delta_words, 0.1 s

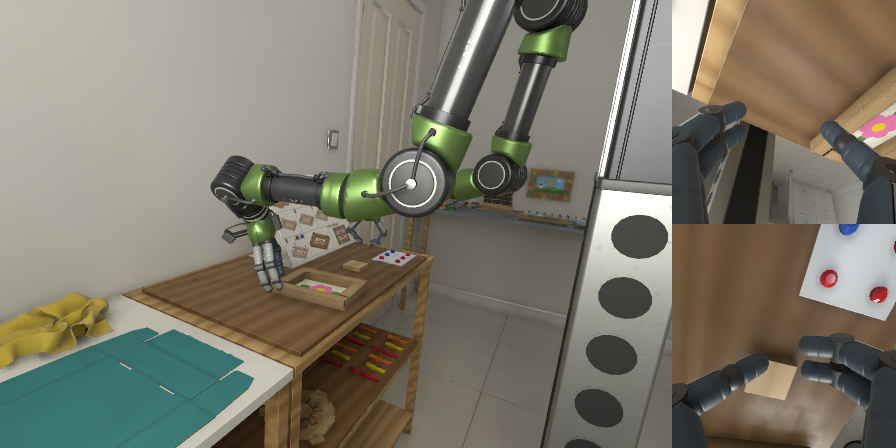R 123 339 1233, 2 100 5, 99 -1 -17, 24, tips 0 -21 130, 12 20 130, -12 21 130. L -112 301 788, 31 95 -1, 4 0 100, 66, tips 0 42 146, 12 -41 147, -12 -41 147. Base. Camera 1195, 1 22 98, 100 -6 0

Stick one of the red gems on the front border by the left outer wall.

R right 46 down 7 away 34 tipnear 2 cw 16 tipleft 1t500500500i500500500m500499500 L right 0 open 1t500500500i500499500m500500500 B500500500
